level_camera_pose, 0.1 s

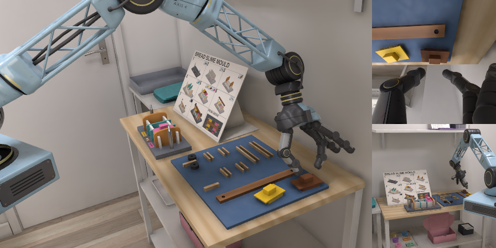R 287 549 843, 14 90 -41, 95 0 32, 41, tips 0 -33 176, 30 125 157, 0 31 178, -30 124 157. Camera 633, -4 42 91, 99 11 0
R572637461514590459595500532041t500500500i500500500m500500500r500500500

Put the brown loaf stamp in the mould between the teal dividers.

R572638461514590459595500532041m500501500
